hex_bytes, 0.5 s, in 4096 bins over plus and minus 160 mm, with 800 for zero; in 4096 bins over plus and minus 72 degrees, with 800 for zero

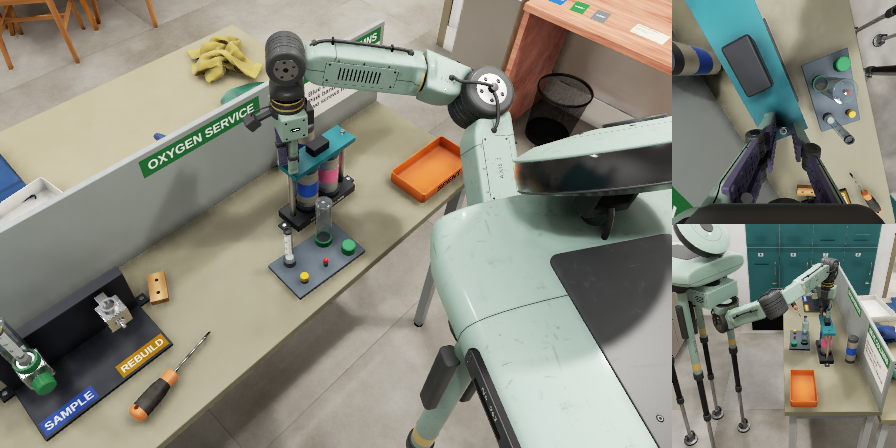R -74 769 787, 0 100 0, 36 0 -93, 19. Base. Camera 961, 2 78 63, 100 -3 0

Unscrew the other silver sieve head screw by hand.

8008008007FE803808F2D800800800
